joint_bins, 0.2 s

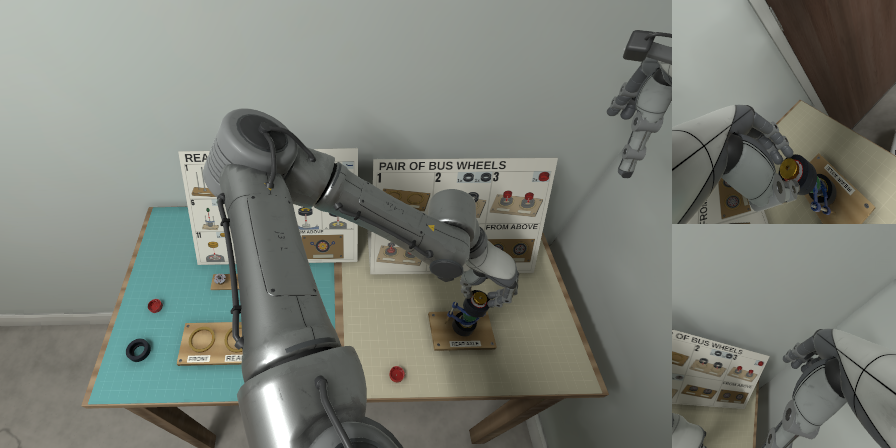R joints 106 35 -57 83 -108 100 -113, 605 45 554, 0 0 -100, 100 0 0, 104, tips 9 -10 133, 25 112 135, 7 113 135, -11 113 131. L joints 81 62 -101 124 78 -27 1, 533 109 173, -1 2 -100, -18 98 2, 30, tips 15 -28 134, 25 -74 135, 7 -74 135, -11 -44 71. Torso joints 830. Base. Camera 80 224 908, 55 25 -80, 40 -92 -1

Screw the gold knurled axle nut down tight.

128 129 128 128 129 128 128 255 128 128 128 128 128 128 128 128 128 128 128 128 88 131 164 140 54 93 218 75 128 128 128 128 128 128 128 128 128 128 128 128 127 128 128 128
